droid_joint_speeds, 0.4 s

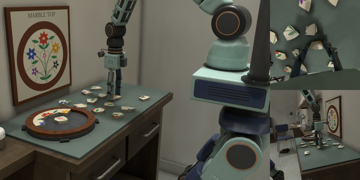R joints 5 47 -8 104 11 29 -25, 507 -91 42, 0 0 -100, 9 -100 0, 68. Torso joints 368. Base. Camera -116 1009 468, 41 -86 -31, -90 -44 4

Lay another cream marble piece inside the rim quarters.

[0.01, 0.02, 0.00, 0.00, 0.00, -0.02, 0.00, 0.51, 0.000, 0.000, 0.000, 0.000]
